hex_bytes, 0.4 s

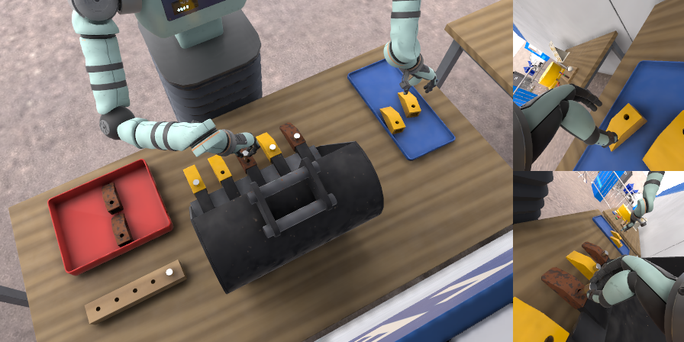R -73 922 508, 0 100 0, 90 0 45, 9, tips 13 29 104, 20 52 105, 5 50 104. L 450 964 738, 0 100 0, -99 0 -14, 52, tips 12 -7 104, 18 -71 106, 3 -71 105. Base. Camera 1051, -4 90 44, 100 4 0

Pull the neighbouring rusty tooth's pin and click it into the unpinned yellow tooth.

7FF571796800800800FFF7F97A382880C82980D80083181980080080080080080059F800800800800800800800800800800800800
